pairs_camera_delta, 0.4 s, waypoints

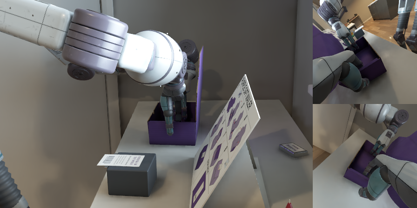R 51 77 1475, 3 98 18, 20 -18 96, 46, tips 21 26 153, 30 94 155, 6 91 154. L 94 38 1708, 4 97 24, 15 -25 96, 5, tips 22 -45 152, 29 -70 154, 6 -70 155. Base. Camera 543, -4 -96 -27

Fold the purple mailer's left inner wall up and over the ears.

R: position x=-12 y=-64 z=+9 rotation rx=-0.3 ry=-0.6 rz=+0.0 thumb thumb_x=+0 thumb_y=-1 thumb_z=+0 index index_x=+0 index_y=-3 index_z=+0 middle middle_x=+0 middle_y=+1 middle_z=+0 | L: position x=-1 y=+2 z=+1 rotation rx=-0.1 ry=+0.0 rz=-0.1 grip=-5 thumb thumb_x=+1 thumb_y=-12 thumb_z=-4 index index_x=+0 index_y=+7 index_z=-3 middle middle_x=+0 middle_y=+4 middle_z=-2 | base forward=+0 left=+0 turn_left=+0.0
